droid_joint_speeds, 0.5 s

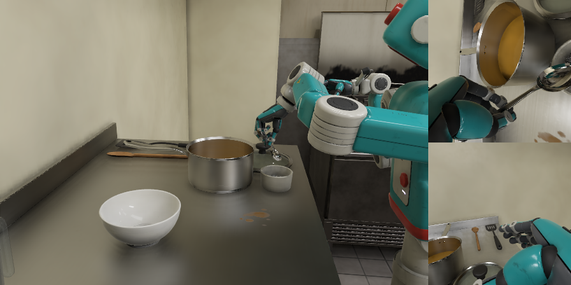R joints -8 32 88 143 -85 86 -125, 209 -289 205, 67 61 -41, 73 -62 28, 63, tips 10 -8 81, 14 69 82, 3 70 83, -8 70 80, -19 69 68. L joints 100 7 -78 94 60 -98 50, 365 -45 135, 5 31 -95, -90 43 9, 0, tips 10 -27 82, 13 -33 81, 3 -23 57, -7 -27 71, -12 -22 41. Torso joints 356. Camera 396 754 396, 11 -94 -31, -99 -11 0

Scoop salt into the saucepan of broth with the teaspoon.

[0.00, 0.00, 0.00, 0.00, 0.00, 0.00, 0.00, 0.00, 0.000, 0.000, 0.000, 0.000, 0.000, 0.000, 0.000, 0.000, 0.000, 0.000, 0.000, 0.000, 0.000, 0.000, 0.000, 0.00, -0.02, 0.00, -0.03, 0.01, 0.01, -0.02, 1.00, 0.000, 0.000, 0.000, 0.000, 0.000, 0.000, 0.000, 0.000, 0.000, 0.000, 0.000, 0.000, 0.000, 0.000, 0.000, 0.000]
